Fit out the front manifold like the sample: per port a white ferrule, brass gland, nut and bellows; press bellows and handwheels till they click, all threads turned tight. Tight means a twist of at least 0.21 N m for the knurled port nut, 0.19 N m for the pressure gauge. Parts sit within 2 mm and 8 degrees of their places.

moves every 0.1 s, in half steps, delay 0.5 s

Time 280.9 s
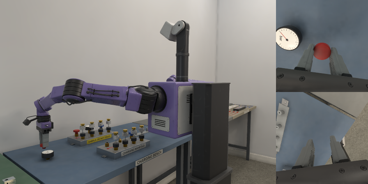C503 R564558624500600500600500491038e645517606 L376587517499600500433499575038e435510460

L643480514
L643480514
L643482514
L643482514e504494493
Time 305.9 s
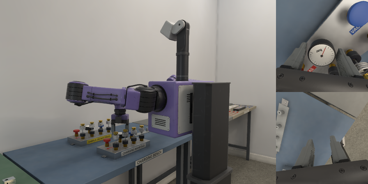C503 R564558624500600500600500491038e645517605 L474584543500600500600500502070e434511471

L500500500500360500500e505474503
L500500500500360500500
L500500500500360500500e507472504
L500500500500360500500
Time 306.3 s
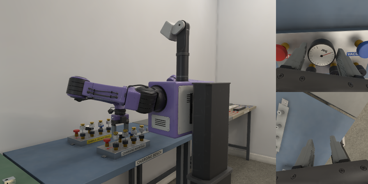C503 R564558624500600500600500491038e645517605 L474584543500600500575500566070e435508472

L500500500498360499500e511468509
L500500500498360499500
L500498500500362500500e513466509
L500498500500362500500
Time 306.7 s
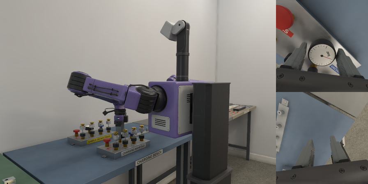C503 R564558624500600500600500491038e645517605 L474584543500600500504500600070e436503473

L501500498500362500500e515462510
L500500500500360500500
L500500500500360500500e520458513
L500500500500360500500
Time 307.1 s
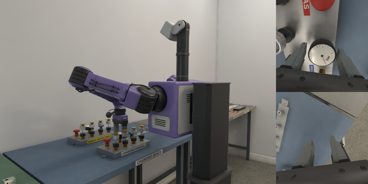C503 R564558624500600500600500491038e645517605 L474584543500600500430500572070e438497474

L500500500501360498500e526458515
L500498500501360498500
L500498500501372498500e530458517
L498500499500410500500
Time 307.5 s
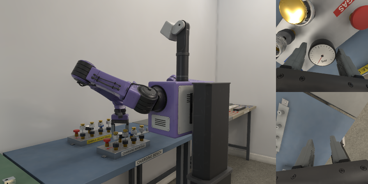C503 R564557624500600500600500491038e645517605 L474584543500600500400500500070e441491476

hold
L500500500
hold
hold
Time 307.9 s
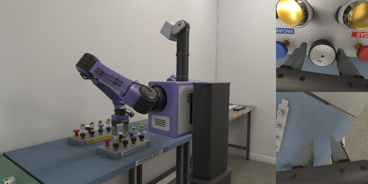C503 R564558624500600500600500491038e645517605 L474584543500600501439500421070e447481479

L500500500500500500481
hold
hold
hold
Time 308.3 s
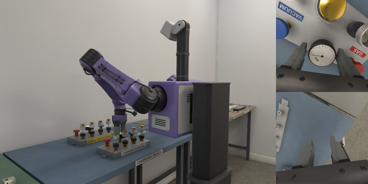C503 R564558624500600500600500491038e645517605 L474584543500600500465500406070e448479481

hold
L500500500500528500500
L500500500500572500500e478530486
L500500500500610500500
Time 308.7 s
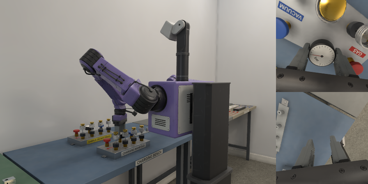C503 R564558624500600500600500491038e645517605 L474584543500600500465500406056e448479481

L500500500500630500500e466550478
L500500500500638500500
L502500501500640500500e471550482
L502500501500640500500
L502500501500640500500e476546485
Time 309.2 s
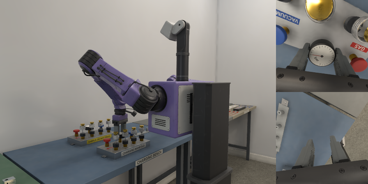C503 R564558624500600500600500491038e645517605 L474584543500600500445500417056e447480480

L502500501500640500500
L502500501500640500500
L502500501500640500500e485540490
L502500501500640500500
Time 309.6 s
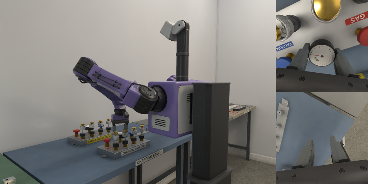C503 R564558624500600500600500491038e645517605 L474584543500600500402500480056e442488477

L502500501500640500500
L502500501500640500500e488536492
L502500501500640500500
L503500499501640498500
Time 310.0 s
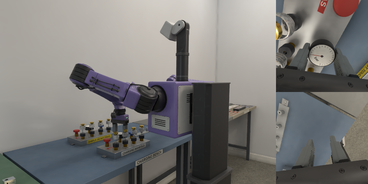C503 R564558624500600500600500491038e645517605 L474584543500600500418500558056e439495475

L503500499501640498500e493532493
L503500499500640500500
L503500499500640500500e493534493
L503500499501640498500
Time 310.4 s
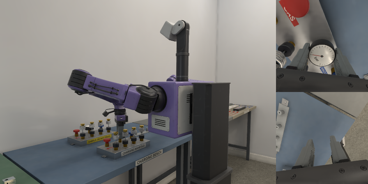C503 R564558624500600500600500491038e645517605 L474584543500600499485500599056e437501473

L503500499500640500500
L501500498500640500500e496528495
L501500498500640500500
L501500498500640500500e495532492
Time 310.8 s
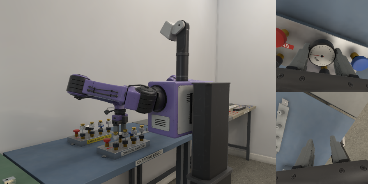C503 R564558624500600500600500491038e645517605 L474584543500600499562501579056e435506472

L501500498500640500500
L501500498500638500500
L501500498500612500500
L500500500500568500500
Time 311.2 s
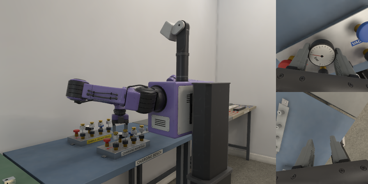C503 R564558624500600500600500491038e645517605 L474584543500600500600500510056e434511472

hold
hold
hold
hold
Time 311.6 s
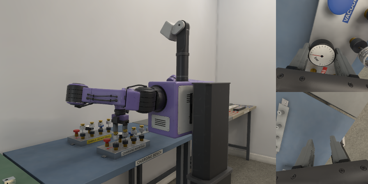C503 R564558624500600500600500491038e645517605 L474584543500600500576500435056e434516471

L500500500500500500514
hold
hold
hold
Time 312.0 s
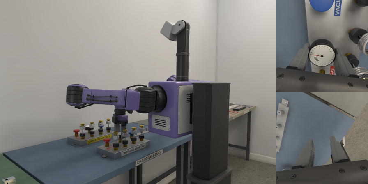C503 R564558624500600500600500491038e645517605 L474584543500600500562500421056e434517471

L501500498500490500500e500506500
L501500498500452500500e500500500
L500500500500408500500
L500500500500378500500
L500498500500366500500e502474501
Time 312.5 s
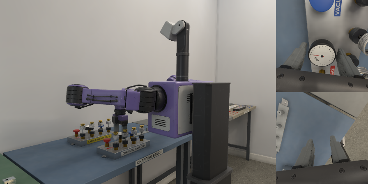C503 R564558624500600500600500491038e645517605 L474584543500600500562500421070e434517471

L500498500500362500500
L500500500500360500500
L500500500500360500500e502476501
L500500500500360500500
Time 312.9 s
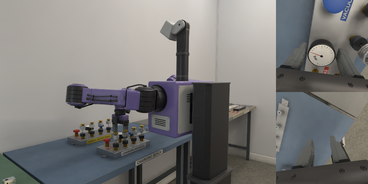C503 R564558624500600500600500491038e645517605 L474584543500600500583500444070e434516471

L500500500500360500500
L500500500500360500500e503476502
L500500500500362500500
L500500500500362500500
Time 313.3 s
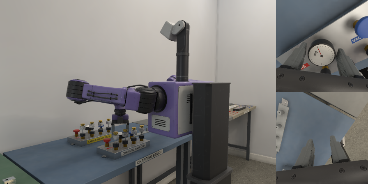C503 R564558624500600500600500491038e645517605 L474584543500600500598500520070e434512472

L500498500500362500500e507470504
L500498500500360500500
L500500500500360500500
L500500500500360500500e510466506
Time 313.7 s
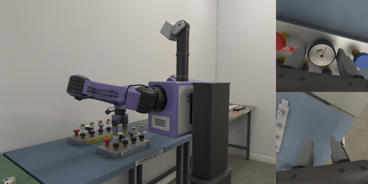C503 R564558624500600500600500491038e645517605 L474584543500600500553500585070e435507472

L500500500501360498500
L501500498501360498500
L501500498498360499500e514464511
L500498500498362499500
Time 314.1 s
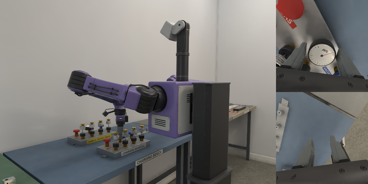C503 R564558624500600500600500491038e645517605 L474584543500600500466500594070e437501474

L500498500498362499500e517462514
L500500500500362500500
L500500500500360500500e522458514
L500500500500360500500
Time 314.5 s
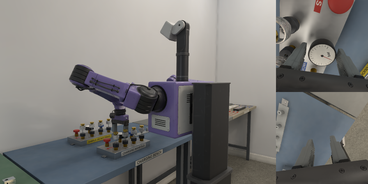C503 R564558624500600500600500491038e645517605 L474584543500600501413500549070e438496474

L500500500500360500500e528456516
L500500500500372500500
L498500499500410500500
hold
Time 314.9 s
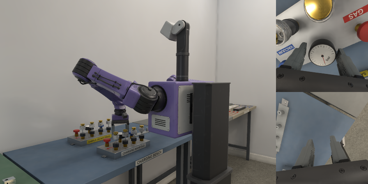C503 R564558624500600500600500491038e645517605 L474584543500600500404500471070e441489477

hold
L500500500
hold
L500500500500500500481
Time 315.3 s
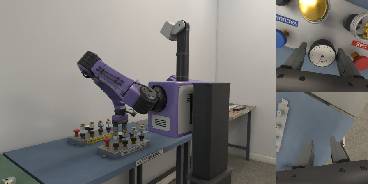C503 R564558624500600500600500491038e645517605 L474584543500600500452500412070e446482480

hold
hold
hold
hold
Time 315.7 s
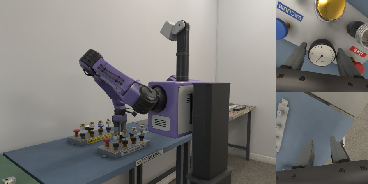C503 R564558624500600500600500491038e645517605 L474584543500600500464500407070e448480480

L502498501500528500494e488514492
L502500501500572500500
L502500501500610500500e469542482
L502500501500630500500
L502500501500636500500e470548481
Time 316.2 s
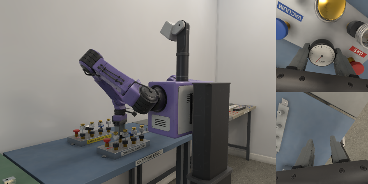C503 R564558624500600500600500491038e645517605 L474584543500600500464500407057e448480480

L502500501500640500500
L502500501500640500500e474546481
L502500501500640500500
L502500501500640500500e480544487
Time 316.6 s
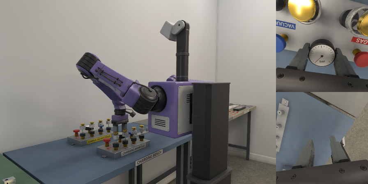C503 R564557624500600500600500491038e645517605 L474584543500600500429500429057e445483479

L502500501500640500500
L502500501500640500500
L502500501500640500500e486538489
L502500501501638498500
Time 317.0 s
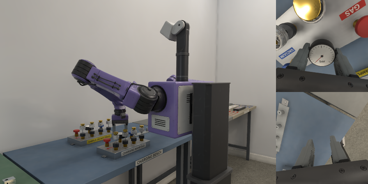C503 R564558624500600500600500491038e645517605 L474584543500600500400500501057e441491476

L502500501501638498500
L502500501501640498500e489534491
L502500501500640500500
L502500501500640500500e492534495
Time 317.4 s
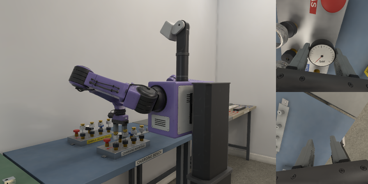C503 R564558624500600500600500491038e645517605 L474584543500600500432500574057e438497475

L502500501500640500500
L500500500500640500500
L500500500500640500500e494530491
L501500498500638500500
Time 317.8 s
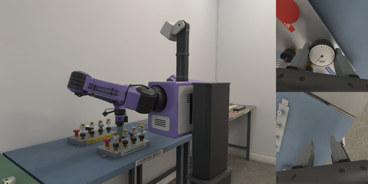C503 R564557624500600500600500491038e645517605 L474584543500600499506501600057e436503473

L500500500500638500500
L500500500500640500500e496528495
L500500500500640500500
L500500500500640500500e495532492
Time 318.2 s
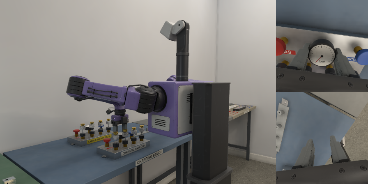C503 R564558624500600500600500491038e645517605 L474584543500600499576501564057e435508472

L500500500500638500500
L500500500500612500500
L500500500500568500500
hold
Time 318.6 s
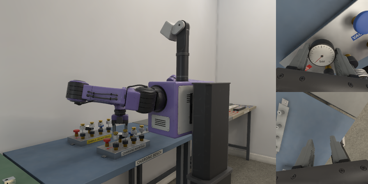C503 R564558624500600500600500491038e645517605 L474584543500600500598500480057e434514471

hold
hold
hold
L500498500500500500513
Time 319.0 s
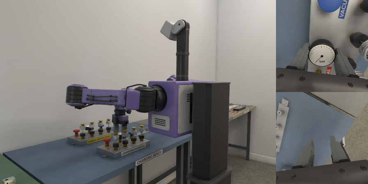C503 R564558624500600500600500491038e645517605 L474584543499600500567500426057e434517471

hold
hold
hold
L501500498500490500500
L500500500500452500500
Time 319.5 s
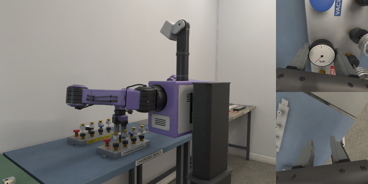C503 R564558624500600500600500491038e645517605 L474584543499600500562500421057e434517471

L500500500500408500500e500488500
L500500500500378500500
L500500500501366498500
L500500500501362498500e503476502
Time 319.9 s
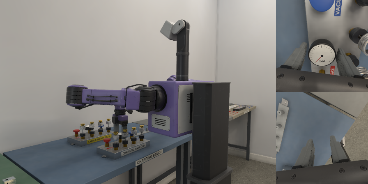C503 R564558624500600500600500491038e645517605 L474584543499600500562500421070e434517471

L501500498500360500500
L501500498500360500500e504478505
L500500500500360500500
L500500500500362500500
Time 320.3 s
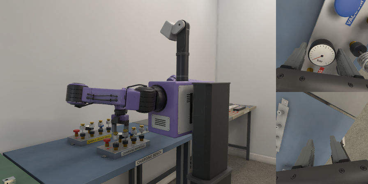C503 R564558624500600500600500491038e645517605 L474584543500600500592500461070e434515471

L500500500498362499500e504472505
L500500500498360499500
L500500500500360500500e506474506
L500500500500360500500
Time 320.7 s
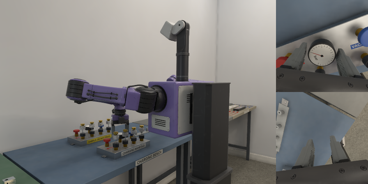C503 R564558624500600500600500491038e645517605 L474584543500600500587500549070e435510471

L500498500500360500500e507472504
L500498500500360500500
L500498500500362500500
L500500500500362500500e512466510
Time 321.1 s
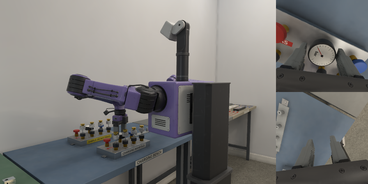C503 R564558624500600500600500491038e645517605 L474584543500600500525500597070e436505473

L500500500500362500500
L500500500498360499500e512468510
L500500500499360497500
L500500500501360498500e517464511
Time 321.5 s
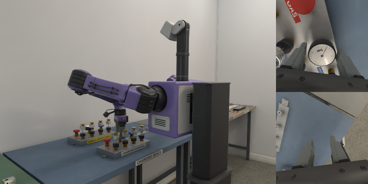C503 R564558624500600500600500491038e645517605 L474584543500600500456500590070e436501473

L500500500500360500500
L501500498500360500500e522458514
L500498500500360500500
L500498500500362500500e527456517
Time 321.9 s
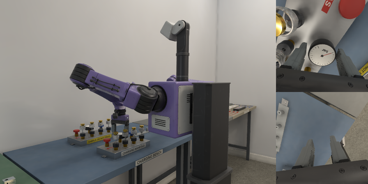C503 R564558624500600500600500491038e645517605 L474584543500600500405500531070e439495475

L500498500500372500500
L500500500500410500500
hold
hold
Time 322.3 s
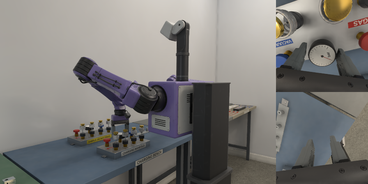C503 R564558624500600500600500491038e645517605 L474584543500600500412500452070e442488477

hold
hold
L500500500500500500481
hold
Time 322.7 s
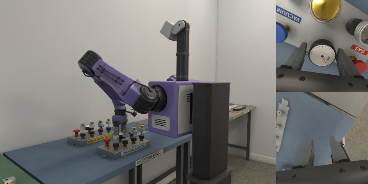C503 R564558624500600500600500491038e645517605 L474584543499600500460500408070e447481480

hold
hold
hold
L500500500501528498500e489516491
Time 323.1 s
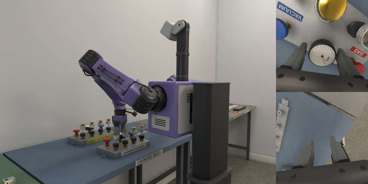C503 R564558624500600500600500491038e645517605 L474584543499600500464500407067e447480481

L500500500501570498500e478532483
L500500500500608500500
L500500500500628500500e470548481
L502500501500634500500
L502500501500634500500e473548483
L502500501500636500500
